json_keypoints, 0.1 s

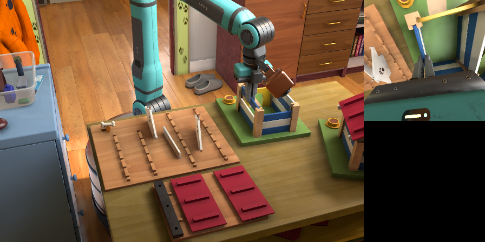R 575 129 117, 0 0 -100, 25 97 0, 5. Camera 1525 -630 839, -73 39 -56, 47 88 -1
{"arm": {"points": [574.4, 128.9, 237.1, 571.4, 116.7, 117.1, 577.7, 140.8, 117.1]}}

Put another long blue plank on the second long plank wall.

{"arm": {"points": [574.5, 129.0, 215.9, 571.8, 119.1, 96.0, 576.8, 138.5, 95.9]}}
